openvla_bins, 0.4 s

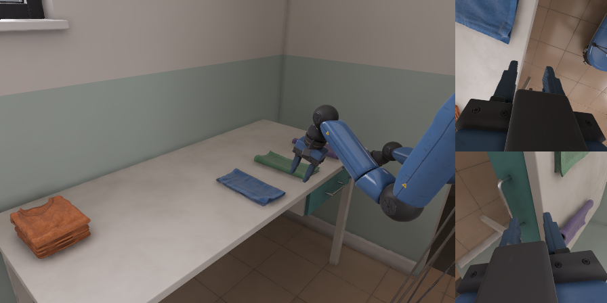R 531 86 1457, -47 39 79, -48 -87 14, 39. L 244 76 1123, -22 80 55, 75 51 -43, 43. Base. Camera 1484, 2 -92 -40

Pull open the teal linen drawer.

137 132 133 133 128 128 105 127 126 130 125 136 133 116 128 128 128
